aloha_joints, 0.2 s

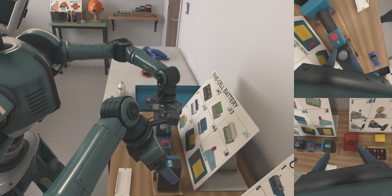R joints 76 58 -64 125 -113 84 48, 473 -200 1077, 52 13 -84, 26 -97 0, 88. L joints 86 22 -88 83 -93 91 -71, 506 72 982, 0 0 -100, -74 67 0, 36. Torso joints 431. Base. Camera 390 -604 1511, 6 86 -51, 100 -5 4
[1.508, 0.378, -1.530, 1.450, -1.630, 1.585, -1.233, 0.33, 1.327, 1.012, -1.118, 2.178, -1.968, 1.473, 0.841, 0.80, 0.431, 0.000, 0.000, 0.000]

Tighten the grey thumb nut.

[1.500, 0.379, -1.519, 1.450, -1.636, 1.591, -0.755, 0.00, 1.327, 1.011, -1.118, 2.177, -1.968, 1.474, 0.841, 0.80, 0.431, 0.000, 0.000, 0.000]
